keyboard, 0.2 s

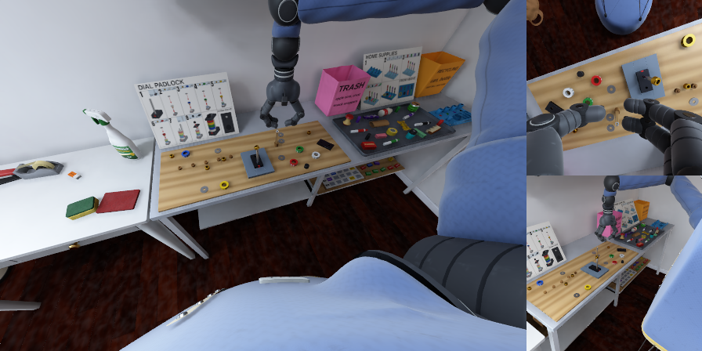R 69 425 575, 3 100 1, -100 3 7, 24, tips 0 -24 158, 15 23 160, -15 23 160. Base. Camera 639, 0 79 61, 100 0 0

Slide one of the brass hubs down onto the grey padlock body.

> a25 f3 s4 k4 q3 l5
